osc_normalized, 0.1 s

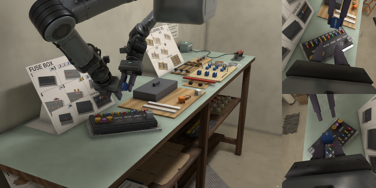R 253 -34 165, 0 69 -73, 100 -4 -4, 27. L 260 66 163, 0 -71 -71, -100 -1 0, 36. Base. Camera -314 1338 649, 32 -89 -33, -94 -34 1

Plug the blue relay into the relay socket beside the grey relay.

[0.010, 0.038, 0.009, 0.011, -0.018, 0.018, 0.51, 0.000, 0.000, 0.000, 0.000, 0.000, 0.000, 0.23, 0.000, 0.000, 0.000]
